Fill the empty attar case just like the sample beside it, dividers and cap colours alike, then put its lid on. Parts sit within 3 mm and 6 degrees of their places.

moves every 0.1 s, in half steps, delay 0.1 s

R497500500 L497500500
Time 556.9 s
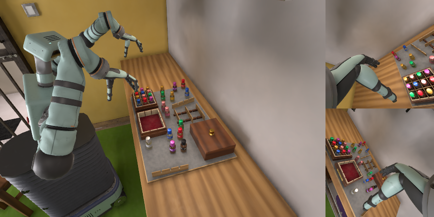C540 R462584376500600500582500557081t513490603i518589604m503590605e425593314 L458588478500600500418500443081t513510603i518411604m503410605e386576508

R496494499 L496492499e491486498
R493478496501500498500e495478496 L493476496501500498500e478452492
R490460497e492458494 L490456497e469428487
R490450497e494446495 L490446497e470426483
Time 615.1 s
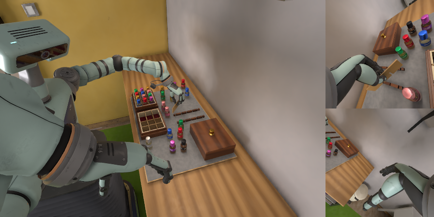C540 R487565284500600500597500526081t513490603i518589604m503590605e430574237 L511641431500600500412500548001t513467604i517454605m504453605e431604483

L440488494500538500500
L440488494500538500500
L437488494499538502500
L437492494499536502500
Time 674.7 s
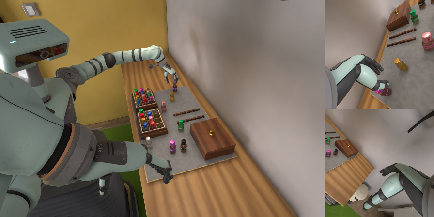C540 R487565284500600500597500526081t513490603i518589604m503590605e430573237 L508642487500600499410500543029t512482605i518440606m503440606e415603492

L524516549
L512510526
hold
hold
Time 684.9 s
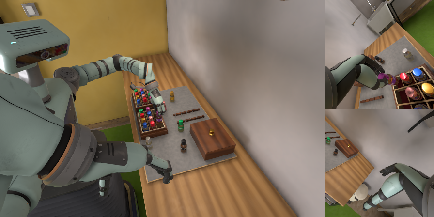C540 R487565284500600500597500526081t513490603i518589604m503590605e430574237 L489634405500600500443500582016t513476604i518448605m503448605e432603482

hold
hold
L498514499504502495500
L498526496505502494500
L497538497504500495500e498528496
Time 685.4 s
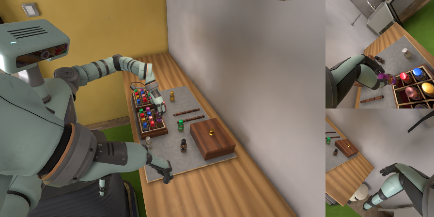C540 R487565284500600500597500526081t513490603i518589604m503590605e430574237 L489636405501600501443500582016t513476604i518448605m503448605e433603482

L497546500
L497546500
L499540502
L499528502
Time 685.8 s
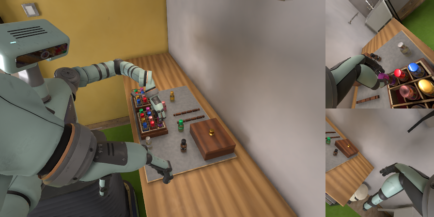C540 R487565284500600500597500526081t513490603i518589604m503590605e430574237 L489644405503600502443500582016t513476604i518448605m503448605e432610481

L498514499
L498506499
L497502500
hold
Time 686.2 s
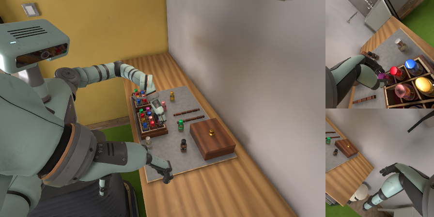C540 R487565284500600500597500526081t513490603i518589604m503590605e430574237 L489648405503600502443500582016t513476604i518448605m503448605e431612481

hold
L497504500t501498500
Lt500499500i500501500m500501500
Lt500501500i500499500m500499500
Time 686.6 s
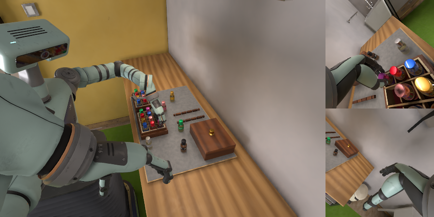C540 R487565284500600500597500526081t513490603i518589604m503590605e430573237 L489649405503600502443500582016t513477604i518448605m503448605e431612481

Lt500501500i500498500m500498500
Lt500502500i500498500m500498500
L500498500t500503500i500497500m500497500
L503480500500498500500t500504500i500494500m500494500
L513462500500494500500t500502500m500494500
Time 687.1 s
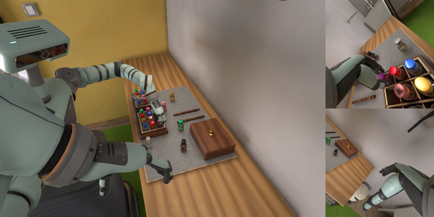C540 R487565284500600500597500526081t513490603i518589604m503590605e430574237 L489648405503600502443500582020t513479604i518446605m503446606e431612481

L541468501499484502500t500501500i500496500
L568484500497474503500
L584494500497468503500
L587498500497466500500
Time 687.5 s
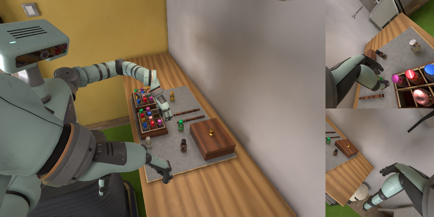C540 R487565284500600500597500526081t513490603i518589604m503590605e430573237 L498642405501600502434499575028t513481604i518441605m503440606e436608478

L575508501498470499500
L557516501498478499500
L531514500498488499500
hold
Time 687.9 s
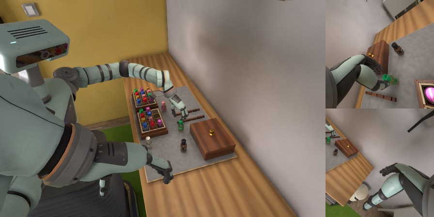C540 R487565284500600500597500526081t513490603i518589604m503590605e430574237 L514643405499600500420499560028t513481604i518440605m503440606e444608470

hold
hold
hold
L499524502t500497500i499502500m500503500
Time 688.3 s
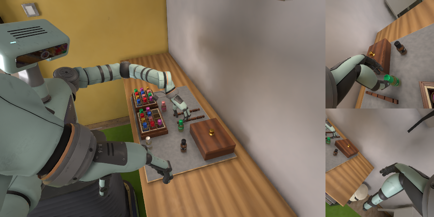C540 R487565284500600500597500526081t513490603i518589604m503590605e430574237 L516644405500600500419500558028t513481604i518440605m503440606e444608469

L500542503t500495500i499504500m500506500
L499534502t500495500i500504500
L499518502501498498500t500496500i500504500m500506500
Lt500496500i500504500m500506499
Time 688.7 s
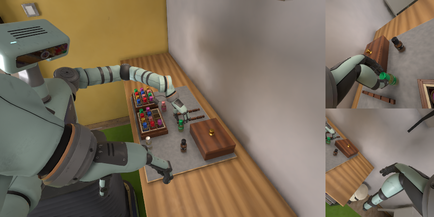C540 R487565284500600500597500526081t513490603i518589604m503590605e430574237 L516650405500600500419500558020t513477604i518444605m503444606e444612469

L497502500500500500500i500504500m500506499
Lt500499500i500501500m500501500
Lt500497499
hold
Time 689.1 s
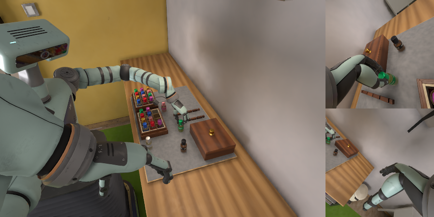C540 R487565284500600500597500526081t513490603i518589604m503590605e430574237 L516651405500600500418500558016t513476605i518446606m503449606e444612469

L497498500i500501499
L494482500t500496499i500503499m500502499
L486462504500498500500
L467446511500492500500
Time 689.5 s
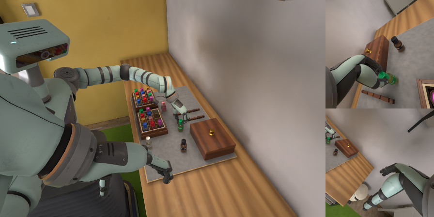C540 R487565284500600500597500526081t513490603i518589604m503590605e430574237 L515649405500600500418500558016t513475604i518446605m503448606e444611469

L446440517500486500500
L431442523500484500500
L424446525500484500500
L424450525500486503500
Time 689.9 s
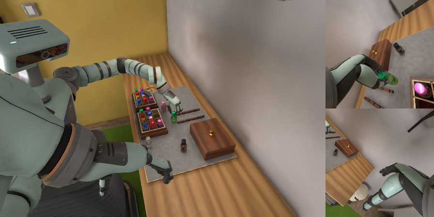C540 R487565284500600500596500526081t513490603i518589604m503590605e430574237 L505637408501600500414500550016t513475604i518446605m503448605e438603477

L427456525500486503500
L438476521499488502500
L453500515500490500500
L471528510502494501500
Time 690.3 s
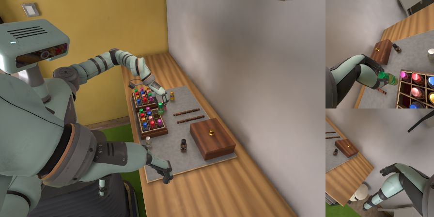C540 R487565284500600500597500526081t513490603i518589604m503590605e430573237 L490628414500600500409500541016t513475604i518446605m503448605e429595485

L486544504500496503500
L494532500
L497512500
hold
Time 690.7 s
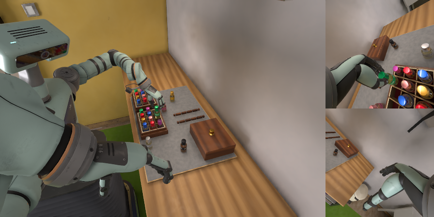C540 R487565284500600500597500526081t513490603i518589604m503590605e430574237 L487634415500600500407499538016t513475604i518446605m503448605e426597487

hold
hold
hold
hold
L500512500500502497500
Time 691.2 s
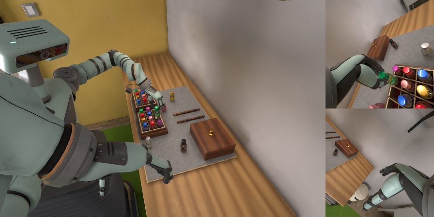C540 R487565284500600500597500526081t513490603i518589604m503590605e430573237 L486634415499600500407499538016t513475604i518446605m503448605e426597487

L500526500
L499540502
L497546500
L497546500
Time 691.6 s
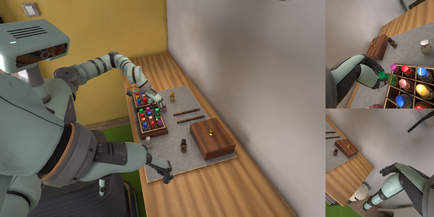C540 R487565284500600500597500526081t513490603i518589604m503590605e430573237 L487639415501600500408500539016t513475604i518446605m503448605e426601487

L498540499
L498528499
L497516500
hold
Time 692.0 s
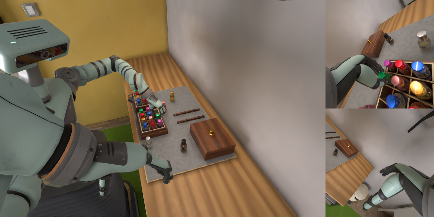C540 R487565284500600500597500526081t513490603i518589604m503590605e430574237 L487648415500600500408500539016t513475604i518446605m503448605e425606487

hold
hold
L499502502t500498500i500501500m500501500
L499504502t499500500i500501500m500501500
Lt500501500i500499500m500499500
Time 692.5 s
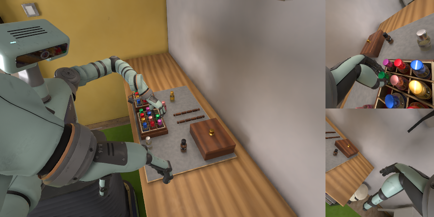C540 R487565284500600500597500526081t513490603i518589604m503590605e430573237 L487648415501600500408500539016t513475604i518446605m503448606e425607487

Lt500502500i500498500m500498500
Lt500502500i500497500m500497500
L497498500t500503500i500497500m500497500
L499478504t500504500i500496500m500493500
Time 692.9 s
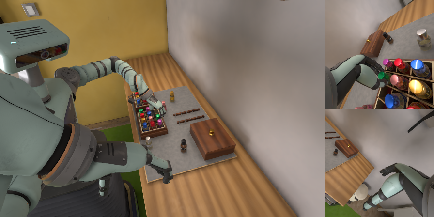C540 R487565284500600500597500526081t513490603i518589604m503590605e430573237 L487649415501600500408500539020t512477605i518444605m503446606e425607487

L501460517m500495500
L510468550500502500500
L517484582500504500500
L521494599500506500500
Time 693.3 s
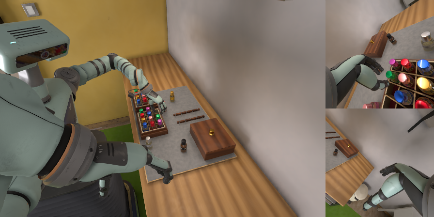C540 R487565284500600500597500526081t513490603i518589604m503590605e430573237 L488643420500600500408500539028t512481605i518440605m503440606e422602489

L522500602
L519510586500504500500
L514516564
L507512535
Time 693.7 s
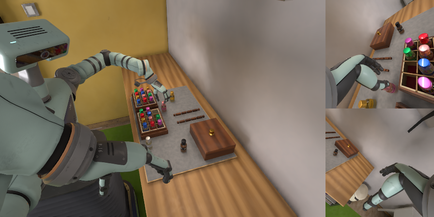C540 R487565284500600500597500526081t513490603i518589604m503590605e430574237 L493642441500600500409500543028t512481605i518440605m503440606e412599494

hold
hold
hold
hold
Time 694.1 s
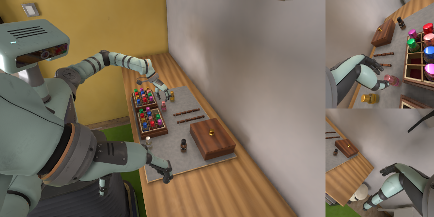C540 R487565284500600500597500526081t513490603i518589604m503590605e430574237 L494644445500600500410500543028t512481605i518440605m503440606e411600494

L499524502t500494500i500505500m501506500
L499542504
L497536503t500494500i500505500m500506500
L497518500t500495500i500505500m500506499
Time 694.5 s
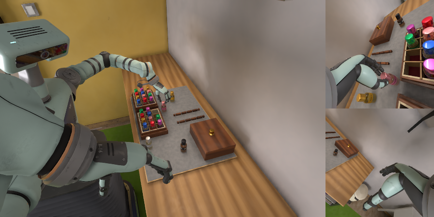C540 R487565284500600500597500526081t513490603i518589604m503590605e430574237 L494649446500600500410500543019t512477605i518444605m504445606e411602494

Lt500495500i500505500m500506500
Lt500499499i500501499m500501499
Lt501496499i500502499
Lm500500499
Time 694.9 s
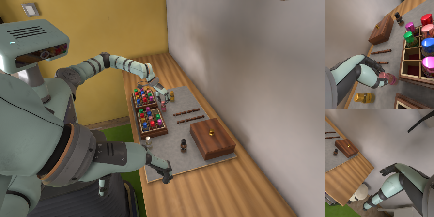C540 R487565284500600500597500526081t513490603i518589604m503590605e430573237 L494650446500600500410500543016t512476605i518446605m503448606e410603494

hold
L498498499t500497499
L498478499
L495454493
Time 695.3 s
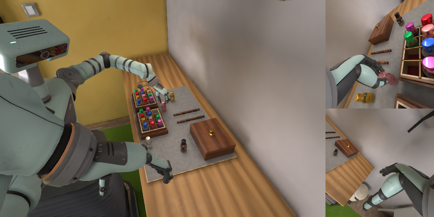C540 R487565284500600500597500526081t513490603i518589604m503590605e430574237 L494650446500600500410500543016t513475605i518446605m503447605e410603494

L487434476500498500500
L478428455499496502500
L469444432500496500500
L462470418500496500500
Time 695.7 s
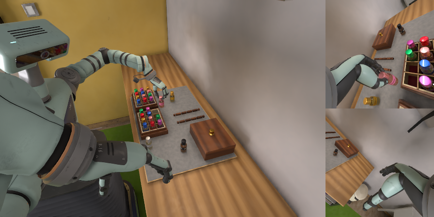C540 R487565284500600500597500526081t513490603i518589604m503590605e430573237 L491636438500600500409500541016t512475604i518446605m503447605e411596494

L465494426499496502500
L474508444500496500500
L485510469
hold
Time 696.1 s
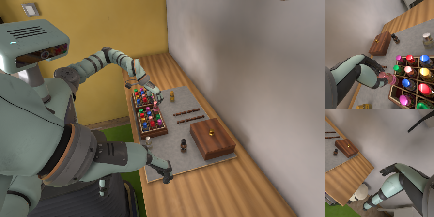C540 R487565284500600500597500526081t513490603i518589604m503590605e430573237 L484634424500600500408500538016t512475604i518446605m503447605e417595492

hold
hold
hold
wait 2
L499512502497500500500
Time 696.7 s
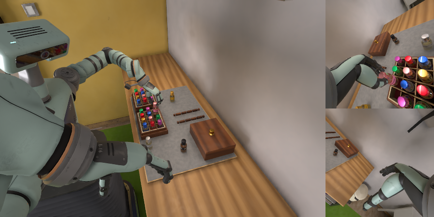C540 R487565284500600500597500526081t513490603i518589604m503590605e430573237 L484635424500600500408500538016t512475604i518446605m503447605e418595492

L500524503
L500536503
L499546502
L497546500
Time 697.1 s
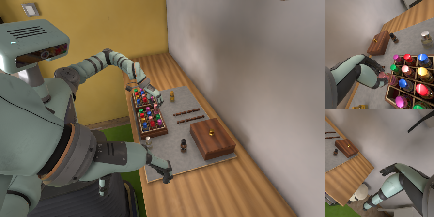C540 R487565284500600500597500526081t513490603i518589604m503590605e430573237 L484639424500600499408500538016t512475604i518446605m503447605e417598492

L497540500
L498528499
L498516499
hold
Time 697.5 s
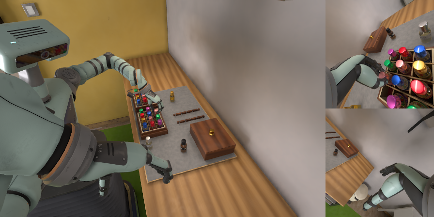C540 R487565284500600500597500526081t513490603i518589604m503590605e430574237 L484648424500600499408500538016t512475604i518446605m503447605e417603492

hold
hold
L497502500t500498500i500501500
L499504502t501500500i500501500m500501500
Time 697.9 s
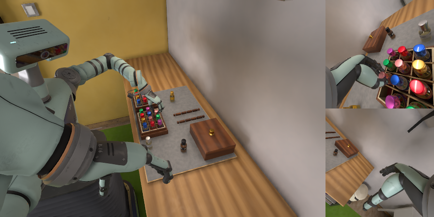C540 R487565284500600500597500526081t513490603i518589604m503590605e430573237 L484648424500600499408500538016t512475604i518446605m503447605e417604492

Lt500501500i500499500m500499500
Lt500502500i500498500m500498500
Lt500502500i500497500m500497500
L497500500t500503500i500497500m500496500
L500484503t500504500i500496500m500494500
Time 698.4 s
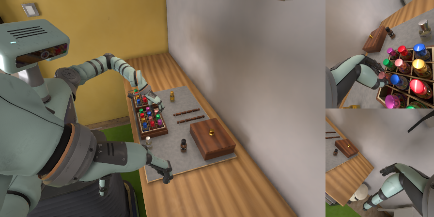C540 R487565284500600500597500526081t513490603i518589604m503590605e430573237 L485649424500600499408500538020t513477605i518444606m503446605e417604492

L505468512
L517470538500502500500
L530482564500504500500
L538490582i499500500
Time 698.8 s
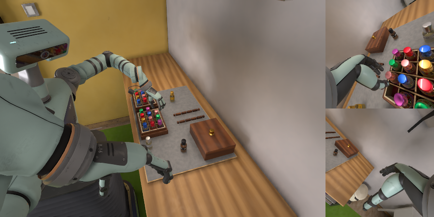C540 R487565284500600500597500526081t513490603i518589604m503590605e430573237 L487644428500600499408500539028t512481605i518440606m503440605e415600493

L543494589501502498500
L545498593501502498500
L545500593501502498500
L545500590501504498500
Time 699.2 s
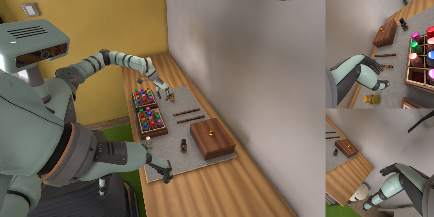C540 R487565284500600500597500526081t513490603i518589604m503590605e430574237 L496642447500600499409500541029t512481605i518440606m503440605e412598494

L543504586
L534512571501502498500
L525516555
L512512529
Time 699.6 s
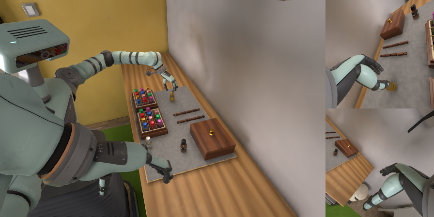C540 R487565284500600500597500526081t513490603i518589604m503590605e430574237 L506643466500600499410501543029t512481605i517440606m503440605e414601493

L502504507503500500500
hold
hold
hold
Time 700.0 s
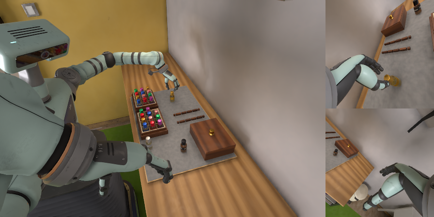C540 R487565284500600500597500526081t513490603i518589604m503590605e430574237 L507644469500600500410500543029t512481605i517440606m503440605e415602492

L499522502t500496500i500504500m500503500
L499540502t500494500i500506500m500505500
L497534500i500506500m500505500
L497518500500500500500t500495500i500506500m500506500
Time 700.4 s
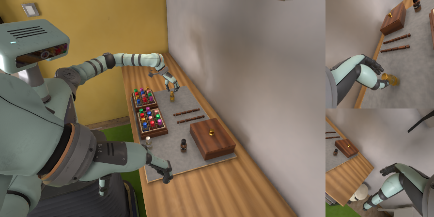C540 R487565284500600500597500526081t513490603i518589604m503590605e430574237 L507648469500600500410500543023t512478605i517443606m503442605e415604492

Lt500495500i500506500m500506500
Lt500500499i500501500m500506500
Lt500496499i500503499m500501499
hold
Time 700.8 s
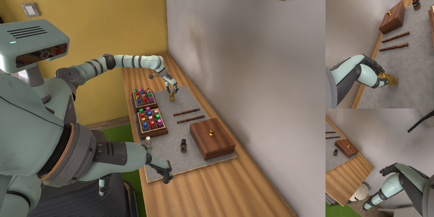C540 R487565284500600500597500526081t513490603i518589604m503590605e430573237 L507650469500600500410500543016t512476605i518447606m503448606e415605492

Li500503499
L497500497
L489486488
L479468475500498500500
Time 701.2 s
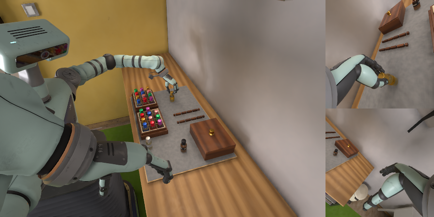C540 R487565284500600500597500526081t513490603i518589604m503590605e430574237 L507650469500600500410500543016t512476605i518448606m503447605e415605492

L462458449
L447458427500498500500
L442460417500496500500
L440464413
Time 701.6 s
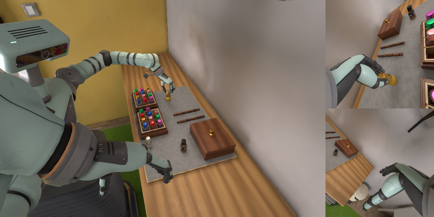C540 R487565284500600500597500526081t513490603i518589604m503590605e430573237 L500642459500600501409500542016t512476605i518448606m503447605e411599495

L437468413497496500500
L439472414
L450484429499498502500
L463496448
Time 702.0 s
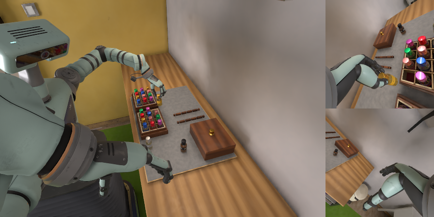C540 R487565284500600500597500526081t513490603i518589604m503590605e430573237 L487635440501600500408501539016t512476605i518448606m503447605e408593496

L479502472
L492502491
hold
hold
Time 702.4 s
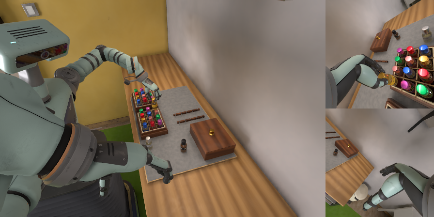C540 R487565284500600500597500526081t513490603i518589604m503590605e430573237 L482635433500600500408500538016t512476605i518448606m503447605e409593495

hold
hold
Lt502496499
hold
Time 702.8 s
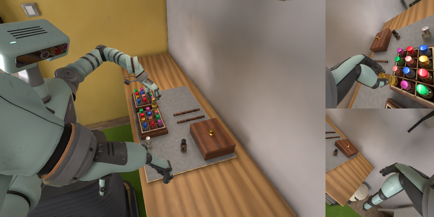C540 R487565284500600500597500526081t513490603i518589604m503590605e430573237 L482635433500600500408500539016t512476605i518448606m503447605e409593495

hold
L500512497499498502500
L501524496500498503500
L500536497
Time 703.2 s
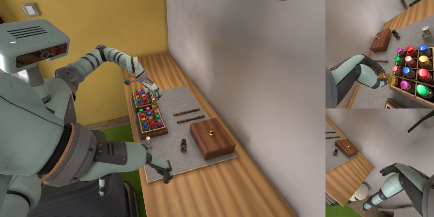C540 R487565284500600500597500526081t513490603i518589604m503590605e430573237 L482635433499600499408499538016t513476605i518448606m503447605e409593495

L498546499
L497546500
L497540500t499496499
L497528500
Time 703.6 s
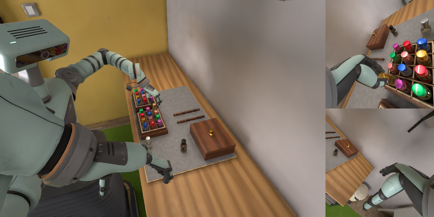C540 R487565284500600500597500526081t513490603i518589604m503590605e430574237 L482644433498600500407498538016t513476605i518448606m503447605e410598495

L497516500
hold
hold
hold
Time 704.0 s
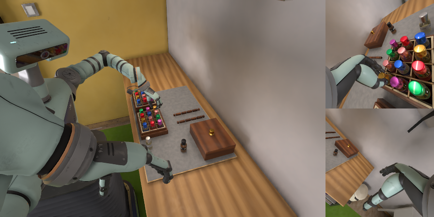C540 R487565284500600500597500526081t513490603i518589604m503590605e430573237 L482648433498600500407499538016t512475605i518448606m503447605e410600495

L498504499t500498500i500501500
Lt501500500i500501500m500501500
Lt500501500i500499500m500499500
Lt500502500i500498500m500498500
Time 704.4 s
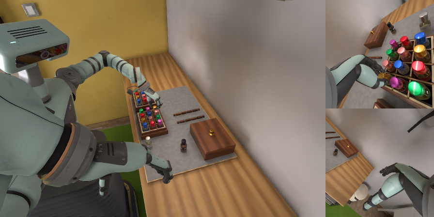C540 R487565284500600500597500526081t513490603i518589604m503590605e430573237 L482648432498600500407499538016t512476605i518447606m503447605e410601495

Lt500502500i500497500m500497500
L499498502t500503500i500497500m500496500
L501478498t500504500i500494500m500495500
L508456494
